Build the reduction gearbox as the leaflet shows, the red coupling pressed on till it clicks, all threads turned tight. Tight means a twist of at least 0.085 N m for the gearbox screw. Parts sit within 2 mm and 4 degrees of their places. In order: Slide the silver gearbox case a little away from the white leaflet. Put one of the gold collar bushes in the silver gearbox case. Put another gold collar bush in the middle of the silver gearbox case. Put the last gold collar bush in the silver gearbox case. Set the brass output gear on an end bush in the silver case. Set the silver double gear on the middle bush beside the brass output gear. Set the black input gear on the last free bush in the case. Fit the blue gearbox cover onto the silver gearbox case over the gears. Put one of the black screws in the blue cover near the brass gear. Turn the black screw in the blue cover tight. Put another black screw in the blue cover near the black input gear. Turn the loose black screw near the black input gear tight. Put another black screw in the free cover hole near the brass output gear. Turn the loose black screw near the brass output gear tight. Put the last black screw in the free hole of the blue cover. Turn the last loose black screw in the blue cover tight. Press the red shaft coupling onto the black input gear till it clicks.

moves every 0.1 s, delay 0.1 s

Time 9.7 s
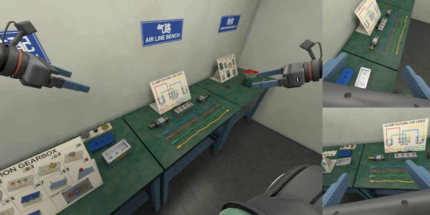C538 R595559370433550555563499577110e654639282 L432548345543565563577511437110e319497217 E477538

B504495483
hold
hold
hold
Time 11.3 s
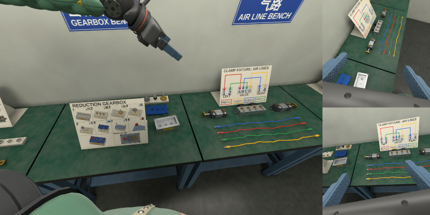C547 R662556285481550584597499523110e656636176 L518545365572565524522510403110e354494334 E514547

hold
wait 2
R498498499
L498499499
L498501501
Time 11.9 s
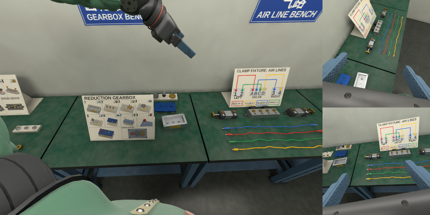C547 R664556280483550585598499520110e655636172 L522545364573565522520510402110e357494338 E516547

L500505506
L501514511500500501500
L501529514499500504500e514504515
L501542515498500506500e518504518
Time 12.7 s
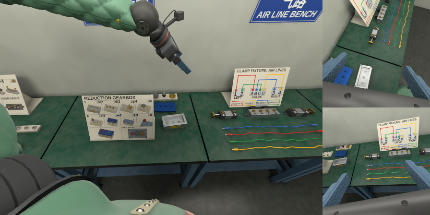C547 R664556280483550585598499520110e655636172 L523571373563576518518509402110e369497349 E516547

L498554510496499513500e534507526
L498555510497500513500e530520529
L498555510497500512500e530526529
L497554510496500512500e533522527
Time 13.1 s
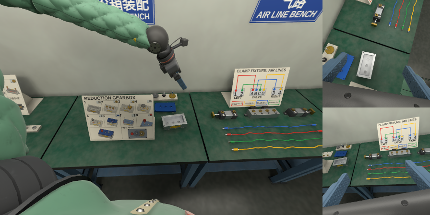C547 R663556280483550585598499520110e654636172 L523594378547587514517507402110e380503360 E516547

L497553509497500512500e537514524
L498555508497500513500e533528526
L498553507497499513500e531534525
L497555508496499513500e536531524
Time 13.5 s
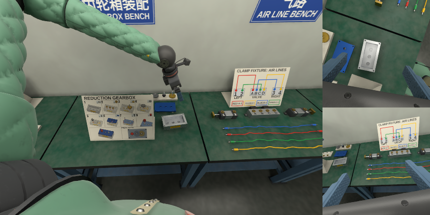C547 R663556280483550585598499520110e654636171 L522614382533594510516505401110e390509367 E516547

L498553508497500512500
L497554507497500512500e533536520
L497555506497500513500e532542519
L497552505497500512500e534536516
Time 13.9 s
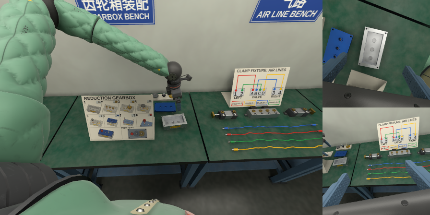C547 R663556280483550585598499520110e654636171 L521641385513599504516502401110e405526377 E516547

L498551505497500510500e536530514
L498547504498500507500e529532511
L498539503e513537507
L498525501500500501500e504534504
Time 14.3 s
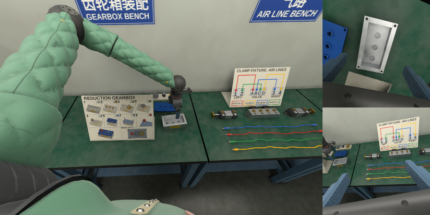C547 R663556280483550585598499520110e654636171 L521660387501600500515500401110e414535381 E516547

L498512500e501522502
Le503509501
hold
hold
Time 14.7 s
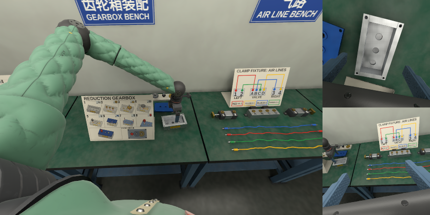C547 R663555280483550585598499520110e655635171 L521666388500600500515500401110e415543382 E516547

L500503500
L499511500
L498515500
L498515500501499500500
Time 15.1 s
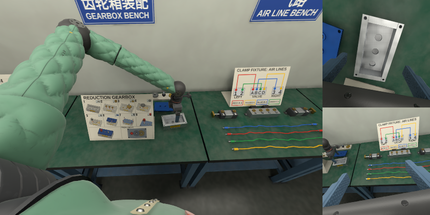C547 R663555280483550585598499520110e655635172 L521669388500600500515500401110e415545382 E516547

L498516499
L499515499
L499515499
L499515499
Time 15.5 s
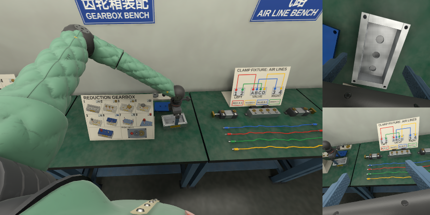C547 R663555280483550585598499520110e655635172 L521675388500600500516501401110e416549382 E516547

L499514499e510509502
L499511499
L499510499
L499509499
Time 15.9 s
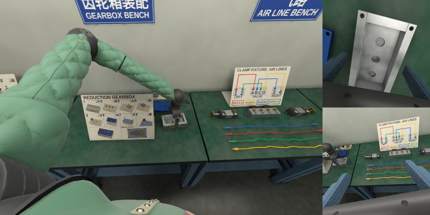C547 R663554280483550585598499520110e655635172 L521681388499600500516500401110e419552383 E516547

L499506499
hold
hold
hold
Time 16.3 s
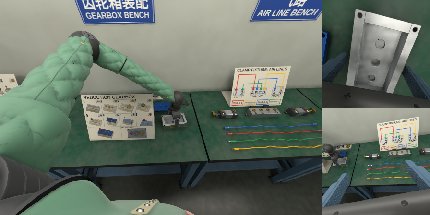C547 R663554280483550585598499520110e655635172 L521684388500600501516501401110e419554383 E516547

hold
hold
L498497499
hold
L498498499
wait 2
L499499500500500500460
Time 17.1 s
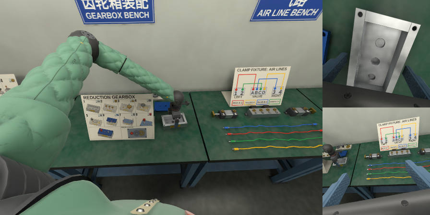C547 R663554280483550585598499520110e655635172 L521683388500600501516501401110e419553383 E516547

L499499500500500500460
L499499499500500500460
hold
hold
hold
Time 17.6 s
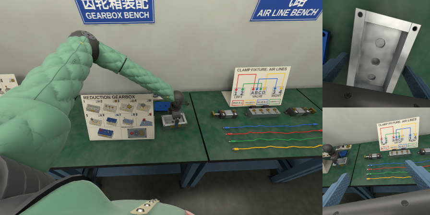C547 R663554280483550585598499520110e655635172 L521683388499600500516500401104e419553383 E516547

L499498499500500500460
L499498499500500500490
L500498499500500500490
L504498499500500500490
L509498499
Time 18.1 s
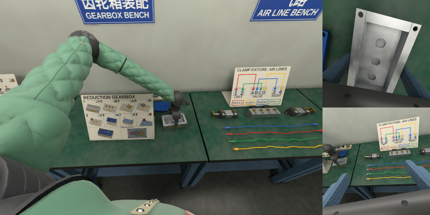C547 R663554280483550585598499520110e655635172 L521683388499600500516500401094e420553383 E516547

L512498499
L513498498
L513498498
L513498499
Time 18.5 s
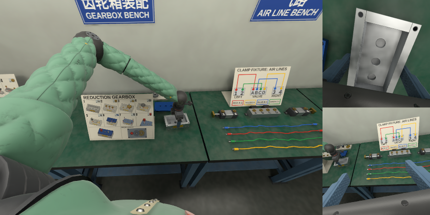C547 R663554280483550585598499520110e655635172 L526683388499600500516501401094e423554383 E516547

L512498500500500499500
L510498499
L506498498
L502498498
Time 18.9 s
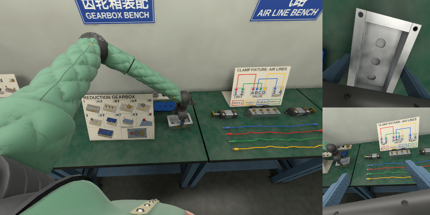C547 R663554280483550585598499520110e655635172 L531683387499600500516501401094e428555384 E516547

hold
hold
L499498499500500499514
hold
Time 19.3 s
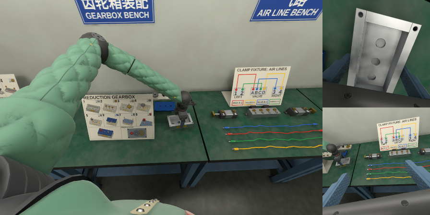C547 R663554280483550585598499520110e655635172 L531683387499600500516500401094e428555384 E516547

hold
hold
L498498500
L498492500500500500500
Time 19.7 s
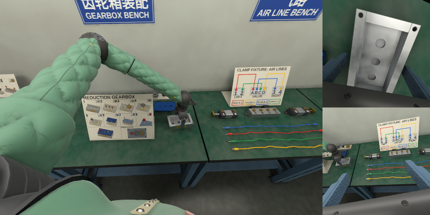C547 R663554280483550585598499520110e655635172 L531683387500600500516500401108e427555384 E516547

L499484499e503491501
Re500498500 L499476496
L497471492
L490464486
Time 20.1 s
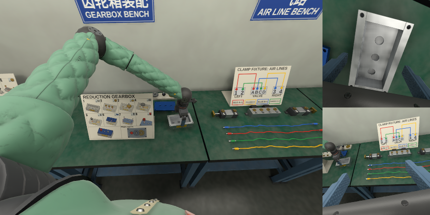C547 R663554280483550585598499520110e655635172 L531676386500600500516500401108e427551384 E516547

L480462481
L473456486
L469454494
L467454502
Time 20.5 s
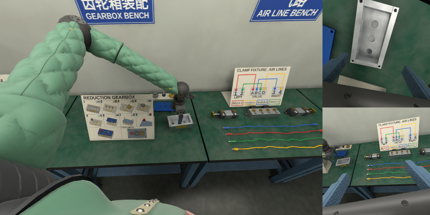C547 R663555280483550585598499520110e655635172 L523660381500600501516501401108e417541382 E516547

L467452506e463473487
L469452509e465472486
L471452510e469476486
L471452512e469479485
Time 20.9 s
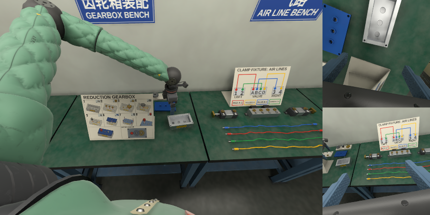C547 R663554280483550585598499520110e655635172 L511641384500600501516501401108e400529376 E516547

L469453513e468480483
L468457516e470485483
L466460520e468488482
L461467526e469493482
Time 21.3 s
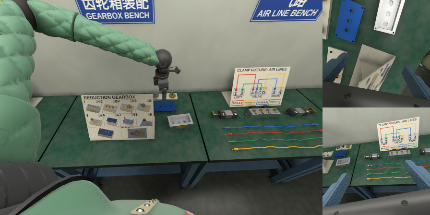C547 R663555280483550585598499520110e655635172 L499623390500600501516501401108e385520369 E516547

L458475529e471497483
L456484531e474502485
L456491531e477506487
L454498532e476510487
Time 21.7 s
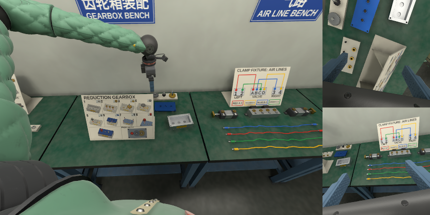C547 R664555280483550585598499520110e655635172 L479614404500600500516500401108e368519358 E516547

L455504531e480511489
L455511529e483513491
L454516528e485514492
L456522524e484523493
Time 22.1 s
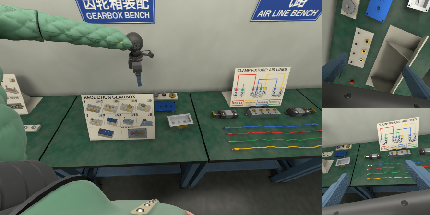C547 R664554280483550585598499520110e656635172 L461618417500600500516500401108e359524353 E516547

L457527521500500500500e484531494
L457533517
L460537512
L464541506
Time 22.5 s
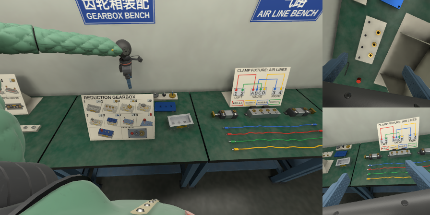C547 R664555280483550585598499520110e656635172 L446629424500600499516499401108e353533349 E516547

L467543501
L472546495e496517498
L476547491e496515498
L479548488e497517499
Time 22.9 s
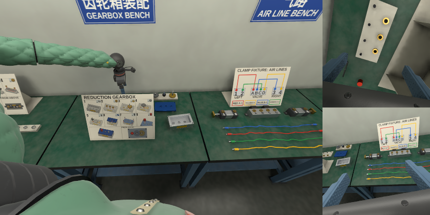C547 R664554280483550585598499520110e656635172 L432650423500600500516500401108e348542346 E516547

L482545488
L486536494e500520501
L489525501e501521502
L494512503e502515503
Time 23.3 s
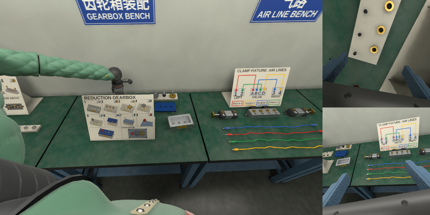C547 R664555280483550585598499520110e655635172 L427666421500600500516500401108e346548345 E516547

L498503501
hold
hold
hold
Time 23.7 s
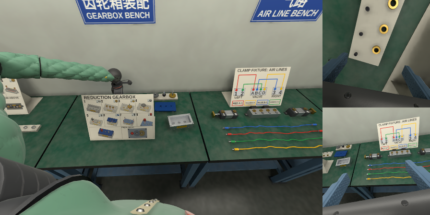C547 R664555280483550585598499520110e656635172 L426668422500600500516500401108e346551345 E516547

hold
L500499499
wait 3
L500505499500500500460
L500513499500500500460
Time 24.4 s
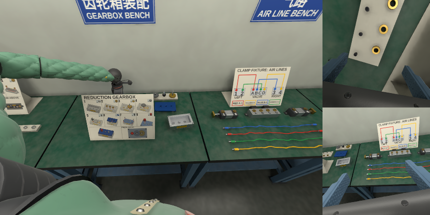C547 R664555280483550585598499520110e656635172 L426668422500600500516500401108e346552345 E516547

L500518499500500500460
L500519500500500500460
L500519500500500500467
L499519499
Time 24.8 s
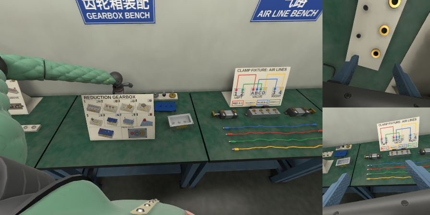C547 R664555280483550585598499520110e656635172 L426675422500600500516500401049e349555347 E516547

L499518499e510507509
L499517499e510506509
L500514499
L500513499
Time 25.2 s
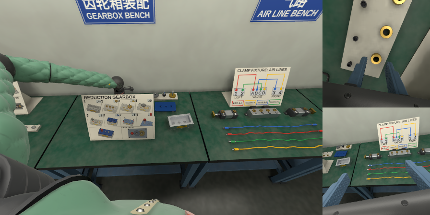C547 R664554280483550585598499520110e656635172 L426683422500600499516500401036e351557349 E516547

L500510499
L499509499
L499505499
hold
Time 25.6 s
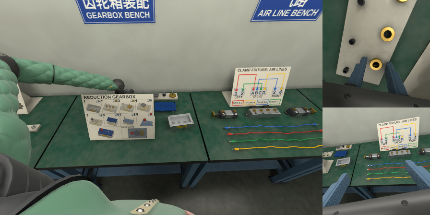C547 R664554280483550585598499520110e656635172 L426688422500600499516499401036e352559350 E516547

hold
hold
L500499499501500500464
hold
hold
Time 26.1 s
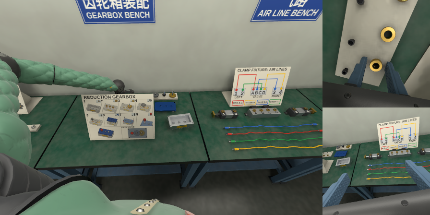C547 R664554280483550585598499520110e656635172 L426688422500600500516500401030e352559350 E516547

hold
hold
hold
L499498499
L499491499
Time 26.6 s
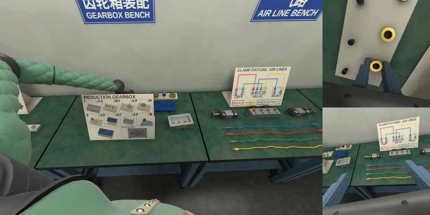C547 R664554280483550585598499520110e656635172 L426688422500600500516500401023e352559350 E516547

L500485499
L504481496
L511482493
L526483497e513493512
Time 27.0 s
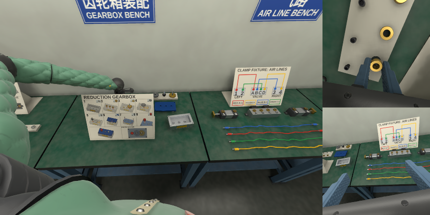C547 R664554280483550585598499520110e656635172 L427683421500600500516500401023e350557349 E516547

Re501498500 L541484502e526495522
L552485506e534496528
L553486507499500500500
L554487505
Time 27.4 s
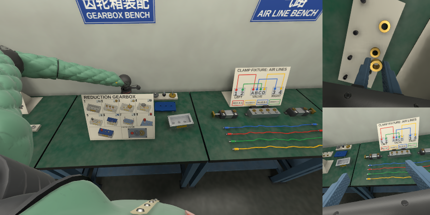C547 R664554280483550585598499520110e656635172 L442677422500600500516500401023e358555356 E516547

L555485502
L555485499e538498524
L555486498e539497523
L554487495e542497523
